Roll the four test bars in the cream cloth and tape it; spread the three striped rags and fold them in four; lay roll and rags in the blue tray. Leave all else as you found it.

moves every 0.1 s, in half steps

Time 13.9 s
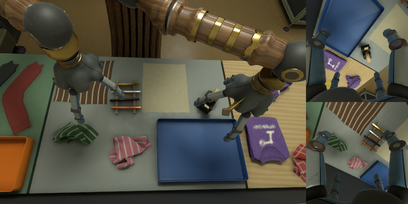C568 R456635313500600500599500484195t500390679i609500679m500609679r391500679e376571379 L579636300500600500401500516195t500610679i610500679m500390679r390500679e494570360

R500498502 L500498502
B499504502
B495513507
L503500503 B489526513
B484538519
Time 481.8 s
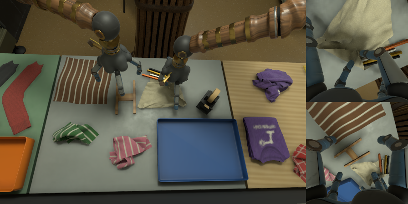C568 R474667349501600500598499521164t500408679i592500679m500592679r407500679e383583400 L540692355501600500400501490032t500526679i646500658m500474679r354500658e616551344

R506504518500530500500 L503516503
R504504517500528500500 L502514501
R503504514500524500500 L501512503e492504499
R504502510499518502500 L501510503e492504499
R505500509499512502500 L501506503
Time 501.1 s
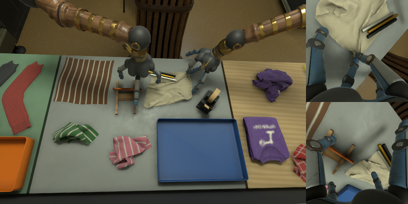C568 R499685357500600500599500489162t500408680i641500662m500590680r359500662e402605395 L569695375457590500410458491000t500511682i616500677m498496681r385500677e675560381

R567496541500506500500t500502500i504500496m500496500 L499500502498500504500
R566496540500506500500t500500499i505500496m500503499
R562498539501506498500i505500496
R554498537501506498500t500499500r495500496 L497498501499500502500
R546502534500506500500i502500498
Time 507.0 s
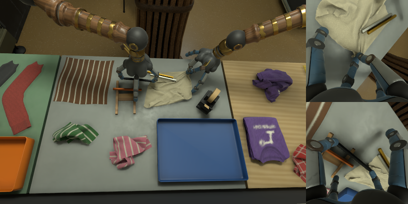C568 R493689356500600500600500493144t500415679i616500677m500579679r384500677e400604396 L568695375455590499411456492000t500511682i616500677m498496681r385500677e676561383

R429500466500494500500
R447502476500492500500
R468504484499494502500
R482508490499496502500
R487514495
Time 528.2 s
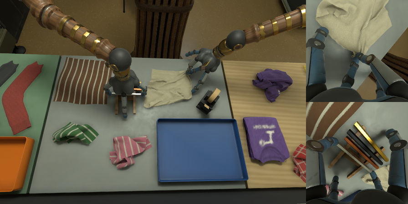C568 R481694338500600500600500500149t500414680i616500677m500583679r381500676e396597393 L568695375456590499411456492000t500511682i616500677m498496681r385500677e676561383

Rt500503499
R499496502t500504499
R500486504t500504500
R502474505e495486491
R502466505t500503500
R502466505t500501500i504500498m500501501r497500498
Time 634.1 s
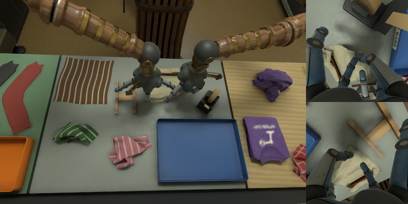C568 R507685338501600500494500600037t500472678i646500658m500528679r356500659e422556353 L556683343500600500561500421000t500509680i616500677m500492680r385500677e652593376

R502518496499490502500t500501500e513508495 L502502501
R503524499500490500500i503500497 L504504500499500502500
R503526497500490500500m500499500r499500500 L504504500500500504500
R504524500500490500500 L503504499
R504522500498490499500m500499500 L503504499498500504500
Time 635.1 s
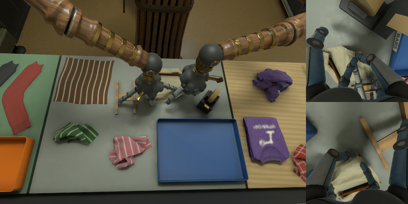C568 R509697337500600500474500596035t500473678i644500660m500527679r354500657e428562351 L557686342495600500561503421000t500509680i616500677m500492680r385500677e655595380

R501504503498492499500
R501502503 L501500503
Rt500502499i502500498m500496498r501500501 L499500502
Rt500505498i499500501m500492497r504500503
Rt500507497i494500505m500489495r508500507
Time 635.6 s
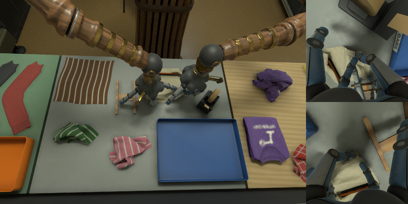C568 R510697337501600500470501595028t500475677i643500661m500523677r355500659e429562351 L557687342493600499561504421000t500509680i616500677m500492680r385500677e656595381

Ri492500507m500491496r508500506
Ri491500507m500496498r508500506
Rt500494503i506500494m500511505r494500494
Ri507500494
Ri508500493m500509504r491500493
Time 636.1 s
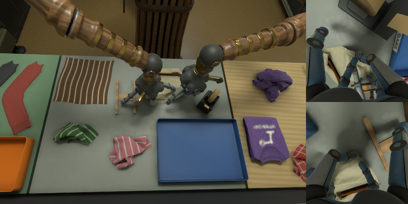C568 R510697337501600499470501595027t500476677i637500665m500523677r358500660e429562351 L557687342493600499561504421000t500509680i616500677m500492680r385500677e656595381

Rt500497502m500504502
Ri505500496m500503501
Rt500498501m500503501
Ri505500496m500503501
Rt500497501i505500496m500503501
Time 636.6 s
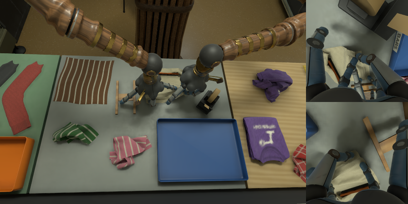C568 R510697336501600499470501595032t500474678i642500661m500526678r354500657e429562351 L557687342493600499561504421000t500509680i616500677m500492680r385500677e656595381

Ri504500496
Rm499503502
Ri504500496
Ri503500497
Rt500499501
Rm500503501
Ri503500497
Rm500504501
Ri503500497
Ri503500497
Ri503500497
Ri503500497
Ri503500497m500502502
hold
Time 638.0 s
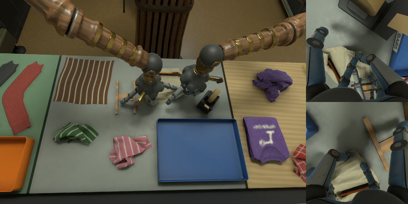C568 R510697336501600499470501595034t500473679i637500665m500527679r354500657e429562351 L557687342493600499561504421000t500509680i616500677m500492680r385500677e656595381

Rt500501500i509500493m500500501
R498502506t500505500m500495500
R497502507t500506500m500495500
R497502507t500505500m500495500
R496502509t500505500m500495500
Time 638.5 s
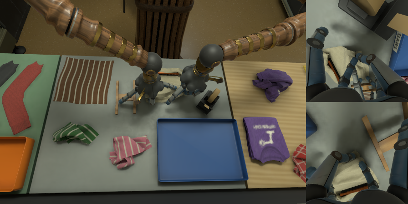C568 R509697337501600499470501595023t500479679i644500659m500522679r354500657e428562351 L557687342493600499561504421000t500509680i616500677m500492680r385500677e656595381

R497502512t500505500m500495500
R498502510t500505500m500496500
R496502509t500505500m500496500
R496502509t500504500m500496500
R496502509t500504500m500496500
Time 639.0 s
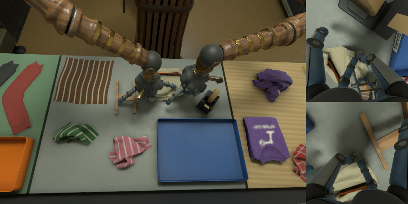C568 R509697339501600499470501595005t500488678i645500659m500513678r354500657e427562351 L557687342493600499561504421000t500509680i616500677m500492680r385500677e656595381

R496502509t500504501m500496501
Rt500504501m500496501
R498502506t500504501m500496501
Rt500500499m500494501
Rt500509495i500500499m500488493r501500501
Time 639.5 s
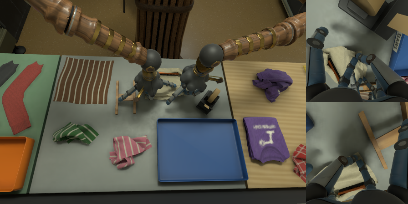C568 R509697340501600499470501595000t500489681i645500659m500508681r354500657e427562352 L557687342493600499561503421000t500509680i616500677m500492680r385500677e656595381

Rt500521488i497500503m500475483r505500504
Rt500530481i493500505m500465472r508500507
Rt500529481i492500506m500464472r508500506
R498502506502502501500i492500506r508500506
R498496506500506500500i492500505r508500506
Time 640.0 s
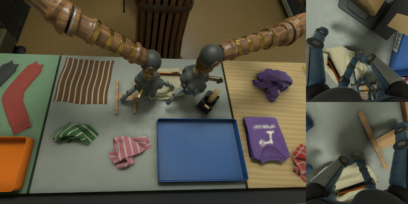C568 R508697340500600500471500596000t500492680i634500667m500509680r365500666e427562351 L557687342493600499561504421000t500509680i616500677m500492680r385500677e656595381

R498490506500508500500i492500505r508500505
R498482506500510500500i492500505r508500505
R500474506501514498500i492500505r508500505
R500470506500520494500i492500505r508500505e480488507
R497468507500522494500r507500504e474488511 Le497494492
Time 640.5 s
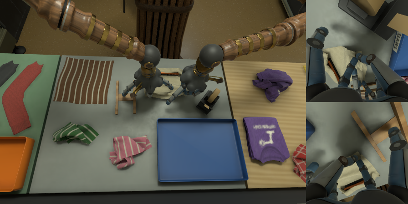C568 R508692341503600500483501599000t500492680i623500674m500509680r375500673e423560353 L557687342493600499561504421000t500509680i616500677m500492680r385500677e656595381

R497470507500518494500i497500501r504500502
R500480506500512496500i499500500
R499492502501506498500i499500500r502500501
Ri497500501
hold
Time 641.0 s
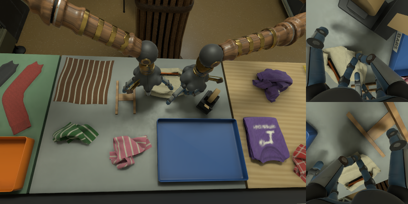C568 R508687342506600500493501600000t500492680i618500676m500509680r380500676e419559355 L557687342494600499561503421000t500509680i616500677m500492680r385500677e656594380

Ri497500501
Rr501500500
hold
Rr501500500
Rr502500501
R499486513 L500484511
R499464528501502498500 L498460525
R498450540499504497500r501500500 L497442540
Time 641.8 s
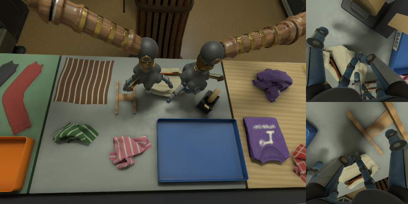C568 R508684344506600500493500600000t500492680i615500677m500509680r384500677e417557355 L557683344493600499561504421000t500509680i616500677m500492680r385500677e657593381

R498446551499506497500 L496436550
R500450556501504498500 L497444555
R500462556 L500458558
R500472558 L500468563
R498474562 L498472566
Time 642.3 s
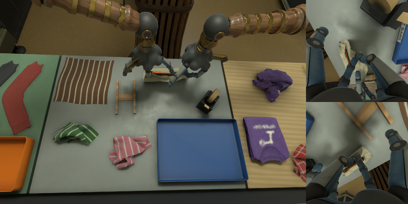C568 R508672359508600499496501600000t500492680i615500677m501509680r384500677e411552358 L556670359493600499561503421000t500509680i616500677m500492680r385500677e662590383

R500478563 L499478569
R499486560 L500486567
R500496558e502510501 L499496565
R500504556e504516500 L498504562
R501514555 L499514560
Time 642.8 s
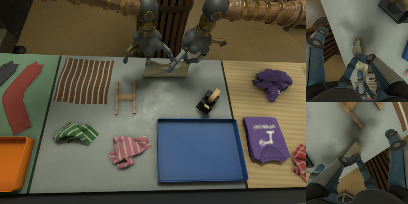C568 R508670375508600499496501600000t500492680i615500677m501509680r384500677e410555359 L556667376493600499561503421000t500509680i616500677m500492680r385500677e664593387

R500520552 L498520558
R498522547 L498524551
R498524540 L501526546503500499500
R499524534 L501526539
R501524529 L500526532
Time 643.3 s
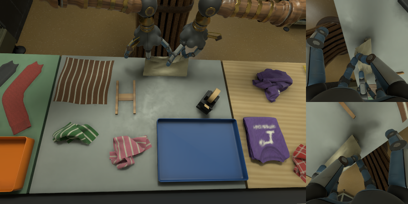C568 R508675385508600500496501600000t500492680i615500677m501509680r384500677e411564361 L556673388494600500561504421000t500509680i616500677m500492680r385500677e664597391

R501524524 L500526526
R500526522 L499528523
R500526520 L500528522
R499524517 L500528520
R498520514 L500524515
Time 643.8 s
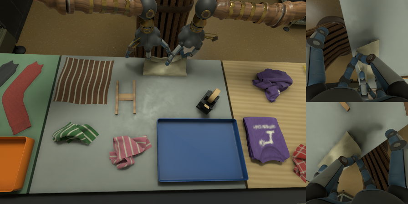C568 R508683391507600500496500600000t500492680i615500677m501509680r384500677e413571362 L556682395494600500561504421000t500509680i616500677m500492680r385500677e664600393

R500516511 L500518511e500510511
R500508506 L500510506
hold
L499500502
hold
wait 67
